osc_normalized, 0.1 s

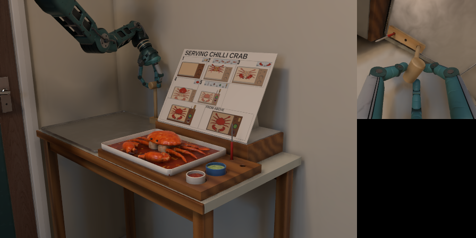R 573 244 180, 19 5 -98, -24 97 0, 38, tips 0 -30 153, 21 12 151, -24 14 152. Base. Camera -120 -1235 434, 47 85 -25, 87 -49 -2

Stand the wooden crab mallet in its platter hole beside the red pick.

[0.002, 0.001, 0.050, 0.000, 0.000, 0.000, 0.69, 0.000, 0.000, 0.000, 0.000, 0.000, 0.000, 0.000, 0.000, 0.000, 0.000, 0.000, 0.000]
